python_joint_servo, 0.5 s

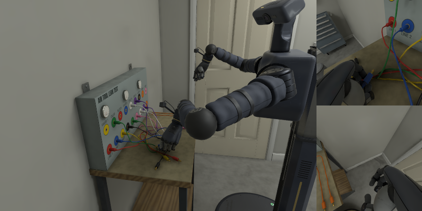R joints 55 70 -35 119 79 -96 91, 467 -303 1050, -8 52 -85, 70 -58 -42, 11, tips 17 28 106, 17 66 108, 6 43 74, -10 40 66, -22 39 60. L joints 72 52 -94 118 43 -108 164, 484 300 869, 33 -1 -94, 2 -100 2, 0, tips 17 -41 105, 19 -52 106, 7 -43 70, -9 -40 62, -21 -39 56. Torso joints 682. Base. Camera 170 988 1369, 40 -85 -35, -91 -41 -5
right.servo_j([0.966, 1.225, -0.609, 2.078, 1.379, -1.684, 1.582])
right.gripper.move(0.011)
right.move_thumb(0.017, 0.028, 0.106)
right.move_index(0.017, 0.066, 0.108)
right.move_middle(0.006, 0.043, 0.074)
right.move_ring(-0.010, 0.040, 0.066)
right.move_little(-0.022, 0.039, 0.060)
left.servo_j([1.263, 0.909, -1.649, 2.065, 0.749, -1.880, 2.869])
left.gripper.move(0.000)
left.move_thumb(0.017, -0.041, 0.105)
left.move_index(0.019, -0.052, 0.106)
left.move_middle(0.007, -0.043, 0.070)
left.move_ring(-0.009, -0.040, 0.062)
left.move_little(-0.021, -0.039, 0.056)
torso.move(0.682)
base.move(0.000, 0.000, 0.000)

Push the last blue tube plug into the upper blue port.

right.move_thumb(0.017, 0.029, 0.107)
right.move_index(0.017, 0.065, 0.108)
right.move_little(-0.021, 0.039, 0.060)
left.servo_j([1.268, 0.916, -1.636, 2.071, 0.758, -1.878, 2.864])
left.move_thumb(0.017, -0.046, 0.106)
left.move_index(0.019, -0.048, 0.107)
left.move_middle(0.006, -0.044, 0.074)
left.move_ring(-0.010, -0.040, 0.066)
left.move_little(-0.021, -0.039, 0.060)
